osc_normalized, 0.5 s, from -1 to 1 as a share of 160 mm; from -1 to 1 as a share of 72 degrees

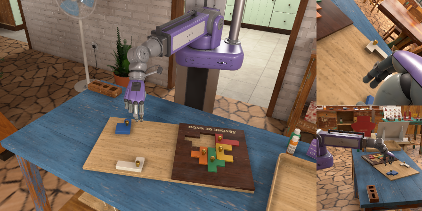R 585 -217 84, 1 1 -100, 100 10 1, 33, tips 15 24 122, 24 71 123, 6 72 123, -9 32 78, -18 32 71. Camera 1398 -34 661, -83 -11 -54, -15 99 3

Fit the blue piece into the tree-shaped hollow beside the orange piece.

[-0.020, -0.251, -0.062, 0.003, 0.004, -0.142, 0.28, 0.000, 0.000, 0.000, 0.000, 0.000, 0.000, 0.000, 0.000, 0.000, 0.000, 0.000, 0.000, 0.000, 0.000, 0.000]
